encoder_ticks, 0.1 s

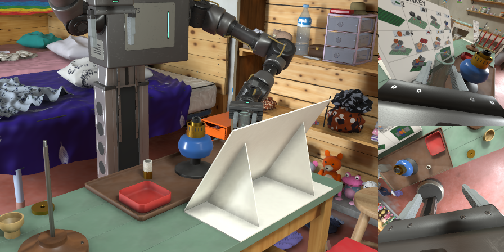R joints 145 34 -132 100 -77 42 144, 496 -333 414, 0 0 -100, 0 -100 0, 99. L joints 64 38 -106 105 24 -21 -115, 604 63 140, 69 -70 -21, -71 -70 0, 45. Torso joints 716. Camera 1628 -883 592, -77 55 -32, 58 82 2
3699,2432,544,3183,1166,2521,3682,99,2776,2484,847,3237,2316,1814,742,45,716

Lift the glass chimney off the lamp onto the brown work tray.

3654,2417,576,3203,1198,2492,3736,76,2775,2496,847,3252,2319,1814,737,68,716
